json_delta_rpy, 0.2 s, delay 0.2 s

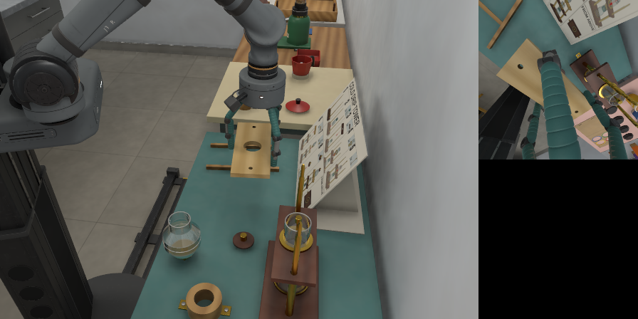R 520 -99 999, 0 1 -100, 96 -28 0, 121. Base. Camera 308 -861 1564, 16 78 -60, 98 -21 0

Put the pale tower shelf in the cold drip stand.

{"arm": {"position": {"x": 5.5, "y": -41.6, "z": 23.4}, "rotation": {"roll": -0.1, "pitch": 0.0, "yaw": -1.2}, "grip": 0.87}}
